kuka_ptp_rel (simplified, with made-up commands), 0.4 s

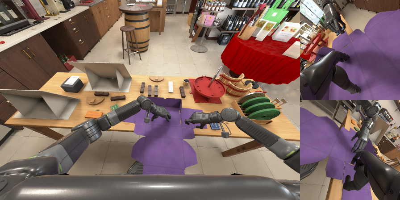R joints 6 64 -30 106 96 -50 -61, 337 -274 851, 3 9 -100, 32 94 10, 26, tips 16 18 107, 16 75 108, 7 43 74, -10 40 66, -21 39 60. L joints 42 13 -66 80 67 -58 -41, 396 -75 815, 1 -3 -100, 0 100 -3, 96, tips 15 11 122, 21 -106 124, 4 -106 125, -13 -107 122, -28 -104 102. Torso joints 379. Base. Head 0 52. Camera 65 -1 1465, 62 0 -78, 0 -100 0

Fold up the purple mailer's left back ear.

R: PTP_REL {A1 -1.27, A2 -3.71, A3 -1.82, A4 -5.93, A5 0.99, A6 -2.12, A7 -11.36}
R: GRIP(26.2)
